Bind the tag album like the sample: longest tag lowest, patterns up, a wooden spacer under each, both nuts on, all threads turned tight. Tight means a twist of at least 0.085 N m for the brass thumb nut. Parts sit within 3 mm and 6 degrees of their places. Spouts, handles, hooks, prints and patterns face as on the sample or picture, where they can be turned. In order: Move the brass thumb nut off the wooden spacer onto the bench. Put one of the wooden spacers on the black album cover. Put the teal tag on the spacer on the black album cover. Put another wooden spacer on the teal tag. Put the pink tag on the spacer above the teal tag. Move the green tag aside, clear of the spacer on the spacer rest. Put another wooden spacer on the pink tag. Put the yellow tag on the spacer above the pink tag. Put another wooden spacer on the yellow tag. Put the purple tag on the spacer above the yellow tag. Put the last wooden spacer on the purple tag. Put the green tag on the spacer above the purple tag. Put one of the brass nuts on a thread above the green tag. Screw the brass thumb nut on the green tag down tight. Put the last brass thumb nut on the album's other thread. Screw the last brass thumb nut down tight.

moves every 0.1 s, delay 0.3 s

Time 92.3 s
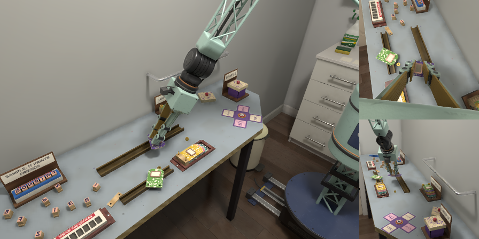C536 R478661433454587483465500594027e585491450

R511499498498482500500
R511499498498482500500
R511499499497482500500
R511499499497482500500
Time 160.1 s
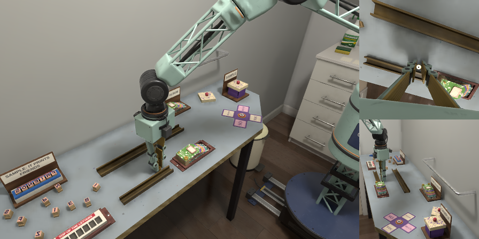C536 R479677411499600500561501579015e572520428

hold
R500497500
R501492500
R504484502500498500500
R508479505500496500500
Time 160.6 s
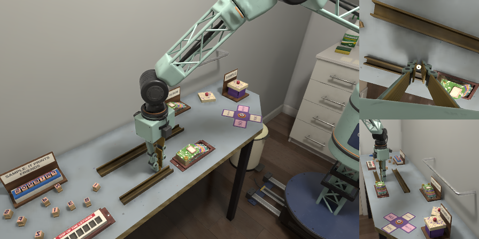C536 R479677411499600500561501579015e572520428

R518476512500490500500
R527476519501485499500
R533476523501483499500
R533477523501483498500
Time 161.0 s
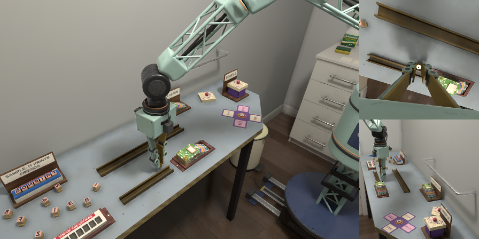C536 R481670413498600500558501582015e576510430

R527483519501486497500
R518490512501490497500
R508504506501495497500
R502513502
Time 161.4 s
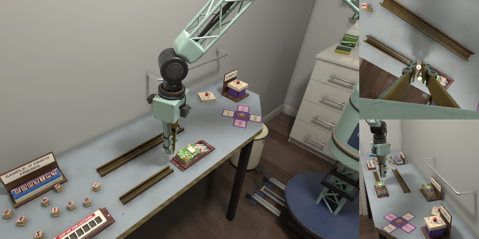C536 R493662420496600500539502592015e582497434

R499515500
R500511500
R500504500
hold
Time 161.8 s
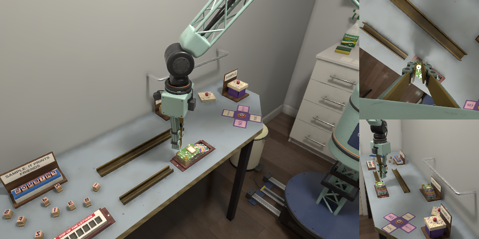C536 R498662424499600500530500595015e583495436

R500500500
hold
hold
hold
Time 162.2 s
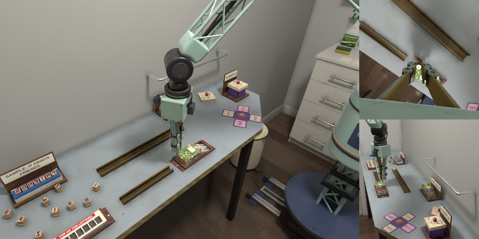C536 R498665424499600500530500595015e582497436

hold
R500501500
R501503500
R500504500
R500505500
R500506500
R500506500
R500505500
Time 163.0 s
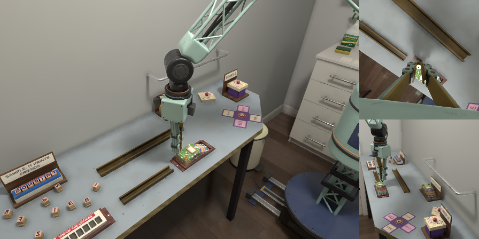C536 R498666424499600500530500595015e582498436

hold
R500501500
R500501500500501500500
hold
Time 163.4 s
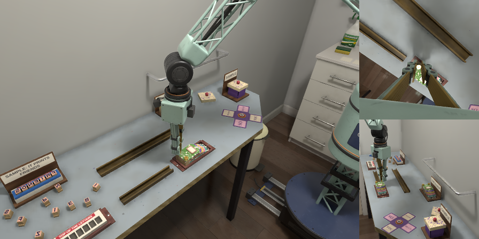C536 R498668424499600500530500595015e581499436

R500501500500500500510
R500501500500500500507
hold
hold
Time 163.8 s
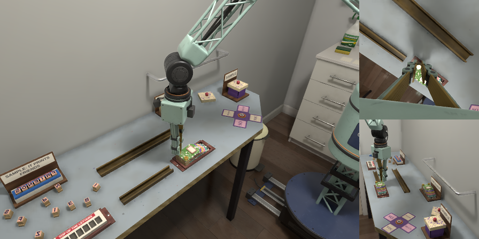C536 R498668424499600500531500595015e581499436

hold
R502500500
R504500499
R505499498
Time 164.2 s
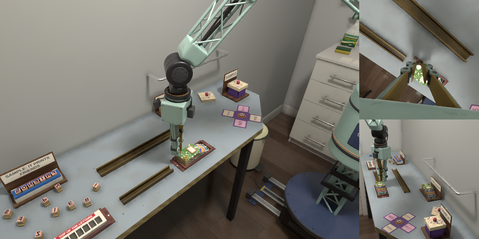C536 R498668424499600500531500595022e581499436

R504500498500499500500
R503500499500486500500
R502501500500470500500
R501500500501460500500
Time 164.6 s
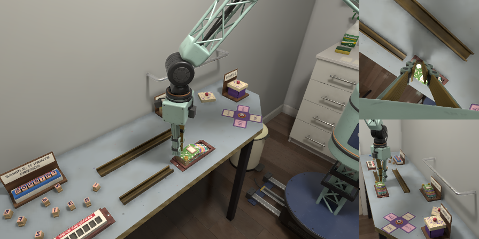C536 R500668423499600500531500595022e581498435

R500500500501458500500
R500500500500459500500
R500500500500459500500
R500500500500459500500
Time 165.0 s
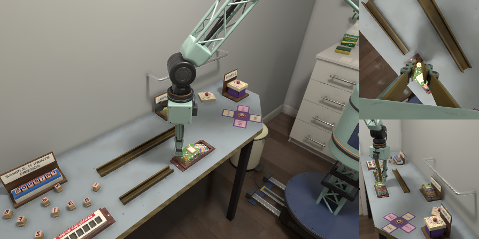C536 R500668423499600500495500600022e582498435

R500500500501459500500
R500500501501459500500
R500500500500458500500
R500500500500458500500
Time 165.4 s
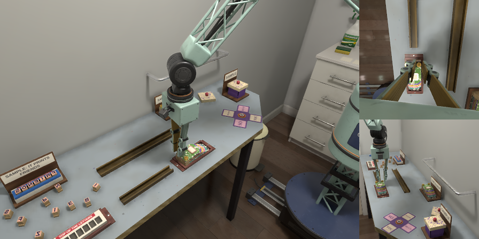C536 R500668423499600500433500574022e582498435

R500500500500459500500
R500500499501459500500
R500500500501459500500
R500500500500459500500
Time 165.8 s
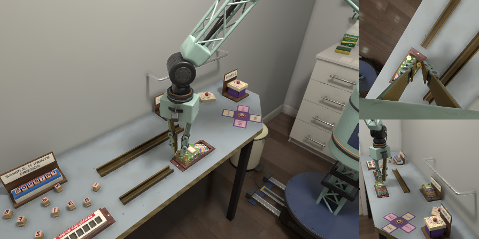C536 R500668423499600500402499522022e582498435

R500500500500459500500
R500500500500459500500
R500500500500459500500
R500500501500459500500
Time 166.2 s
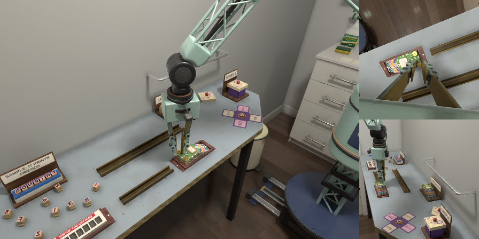C536 R500668423499600500407499462022e582498435

R500500500500459500500
R500500500501459500500
R500500500501464500500
R500500500500479500500
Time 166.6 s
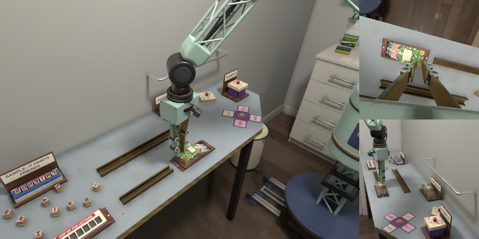C536 R500668423499600500439499420022e582498435

hold
hold
R500500499500500500487
hold
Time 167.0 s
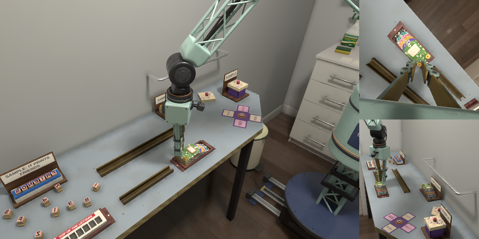C536 R500668423499600500484500401022e582498435

hold
hold
hold
hold
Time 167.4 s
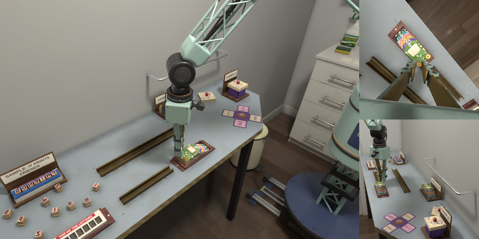C536 R500668423499600500485500401016e582498435

R500500500500505500500
R500500500500521500500
R500500500500535500500
R500500500500541500500
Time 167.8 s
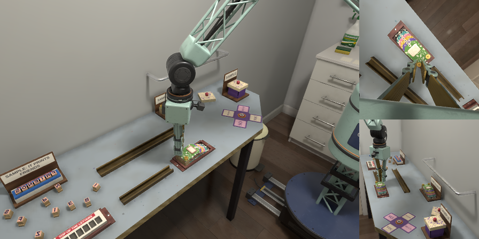C536 R500668423500600500484500401015e582498435

R500500500500541500500
R500500500500541500500
R500500500500541500500
R500500500499541500500
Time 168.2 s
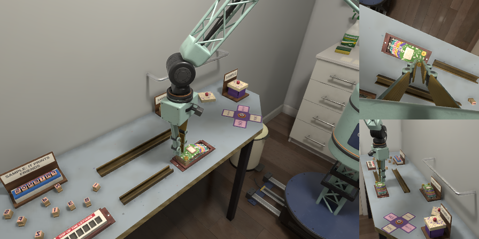C536 R500668423500600500439500421015e582498435

R500500500499542500500
R500500500500542500500
R500501500500541500500
R500500500500541501500
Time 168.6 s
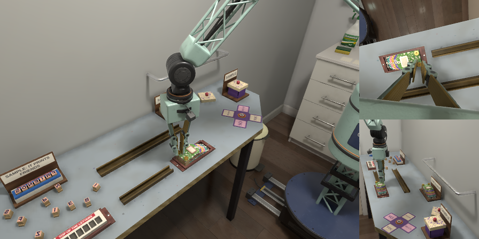C536 R500668423500600500404500470015e581498435

R500500500499542501500
R500500500499542500500
R500501500499541500500
R500500500500541500500
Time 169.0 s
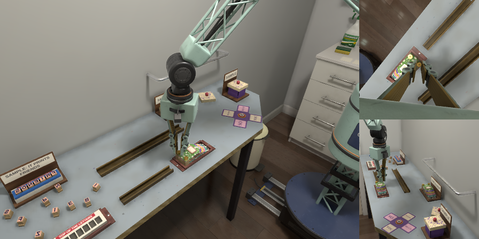C536 R500668423499600500408499538015e582498435

R500500500500542500500
R500500500500542500500
R500500500500541500500
R500500500500541500500
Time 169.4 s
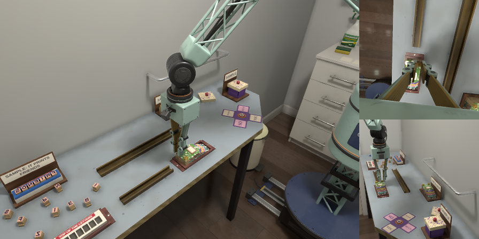C536 R500668423499600500447500585015e582498435

R500500500499541500500
R500500500499542500500
R500500500500542500500
R500501500500542500500
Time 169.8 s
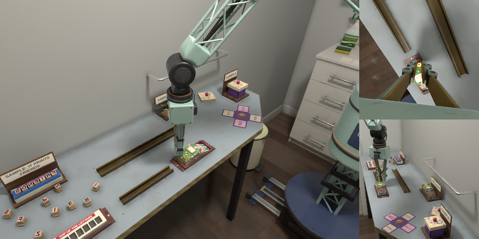C536 R500668423500600500505500600015e581498435

R500500500500541501500
R500500500499541501500
R500500500499541500500
R500501500499542500500
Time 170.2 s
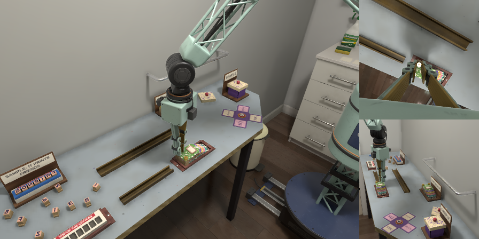C536 R500668423500600500556500583015e581498435

R500501500500542501500
R500500500500541501500
R500500500499541501500
R500501500499542501500
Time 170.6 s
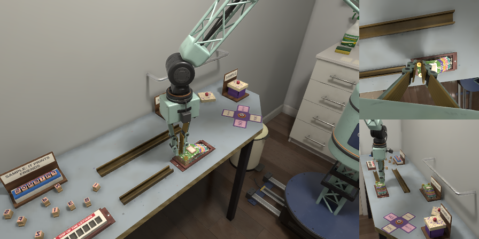C536 R500668423500600500593500536015e581498435

R500501500499542500500
R500500500500542500500
R500500500500541500500
R501500500500541501500
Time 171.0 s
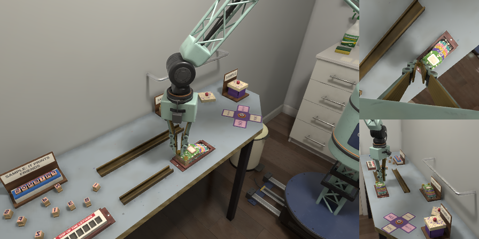C536 R500668423500600500595500468015e581498435

R500500500500542500500
R500500500500542500500
R500501500500533500500
R500500500500517500500
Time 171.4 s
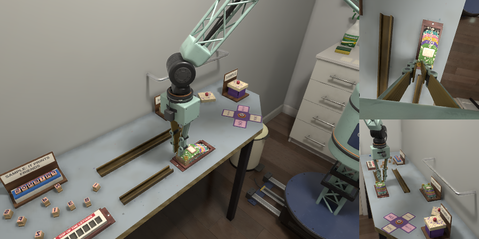C536 R500668423499600500559501419015e582498435

R500500500500505500500
hold
hold
R500500499500500500510
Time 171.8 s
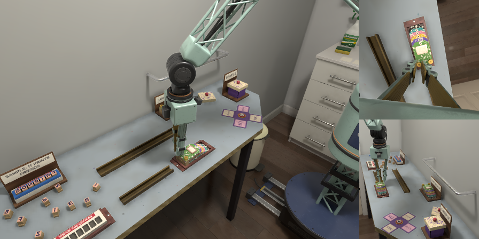C536 R500668423499600500532500405015e581498435

R500500499500500500506
hold
hold
R500500500500492500500
R500500500500476500500
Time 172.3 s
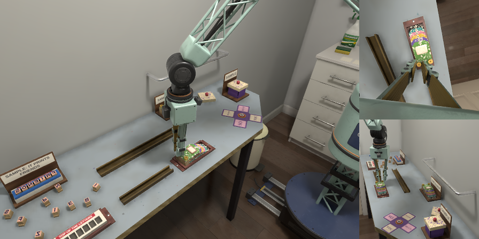C536 R500668423499600500532500405023e582498435

R500500501500464500500
R500500501500459500500
R500500500500458500500
R500500500500458500500
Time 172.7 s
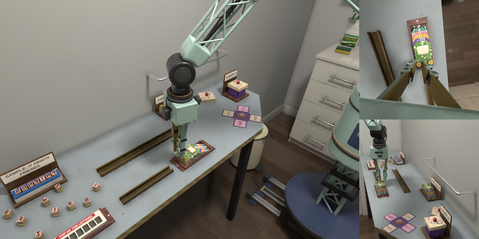C536 R500668423499600500546500411021e581498435

R500500500501458500500
R500500500501459500500
R500500499500459500500
R500500500500459500500
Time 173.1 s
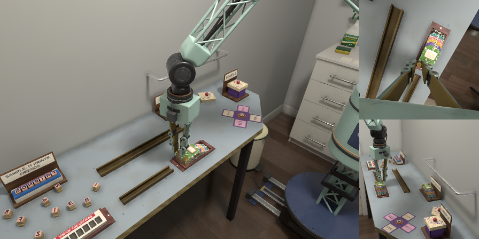C536 R500668423499600500592500461021e582498435

R500500500500458500500
R500500500500458500500
R500500500500459500500
R500500500500459500500
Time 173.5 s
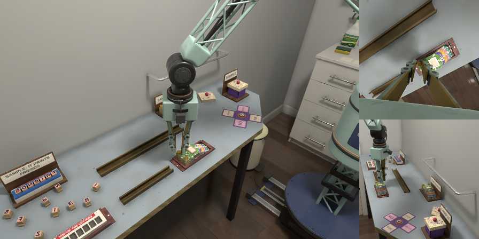C536 R500668423499600500598501520021e582498435

R500500500501458500500
R500500500501458500500
R500501500500459500500
R500500500500459500500
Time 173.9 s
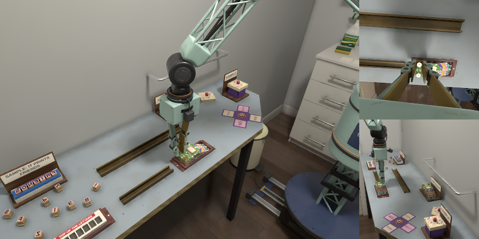C536 R500668423499600500568501573021e582498435

R500500500500458500500
R500500500500458500500
R500500501500459500500
R500500500501459500500
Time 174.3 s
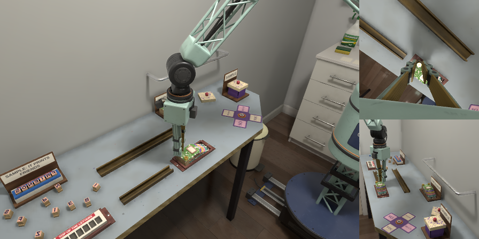C536 R500668423499600500514500599021e581498435

R500500500501459500500
R500500500500458500500
R500500500500458500500
R500500500500459500500
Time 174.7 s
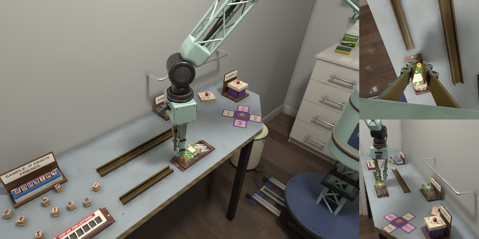C536 R500668423499600500461500592021e581498435

R500500499500459500500
R500500500500458500500
R500500500500458500500
R500501500500459500500
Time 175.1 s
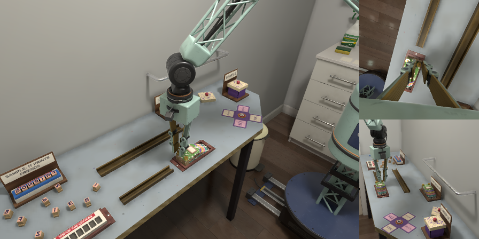C536 R500668423500600500415500553021e581498435

R500500500500459501500
R500499500501459501500
R500500500501458500500
R500500500500458500500
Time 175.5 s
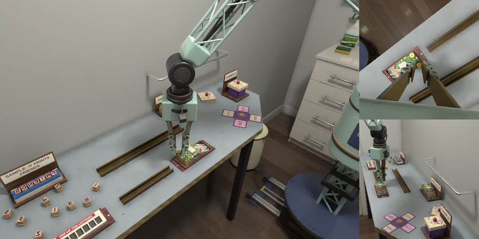C536 R500668423500600500401500487021e581498435

R500500501500459500500
R501499500500459500500
R500501499501458500500
R500501500501459500500
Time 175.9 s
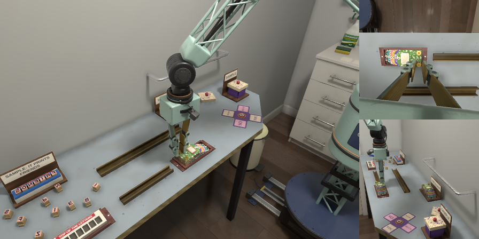C536 R500668423499600500422499437021e582498435

R500500500500470500500
R500500500500486500500
hold
R500500500500500500488
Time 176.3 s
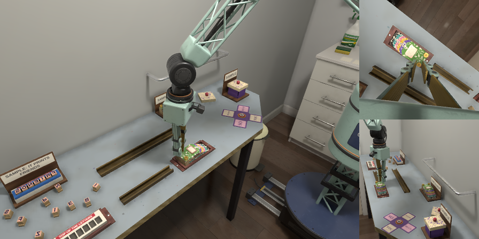C536 R500668423499600500478500403021e582498435

hold
hold
hold
hold
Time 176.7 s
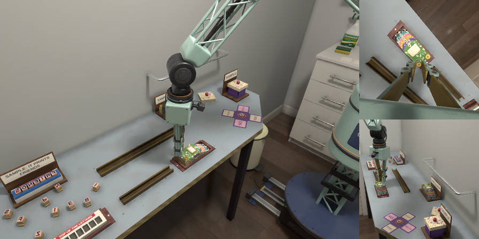C536 R500668423499600500484500401020e582498435

hold
hold
R500500500500511500500
R500500500500527500500
R500500500500538500500
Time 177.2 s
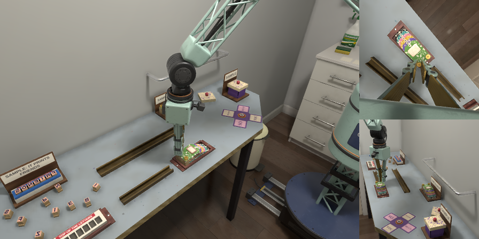C536 R500668423499600500484500401014e582498435

R500500500499541500500
R500500500499542500500
R500500500499541500500
R500500500500541500500
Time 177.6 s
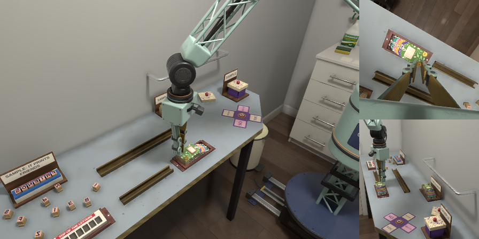C536 R500668423499600500446500416014e582498435

R500500500500541500500
R500500500499542500500
R500500500499542501500
R500500500499541501500
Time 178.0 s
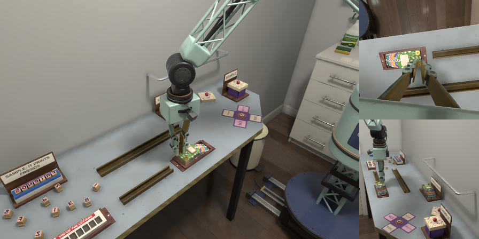C536 R500668423500600500405500469014e581498435

R500500499500541500500
R500500500499542500500
R500501500499542500500
R500500500499541500500
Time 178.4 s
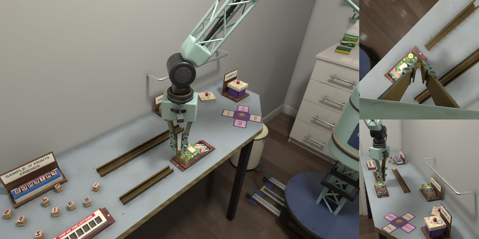C536 R500668423499600500404499529014e581498435

R500501500500541500500
R500500500500542501500
R500500500500542501500
R500500500499541500500
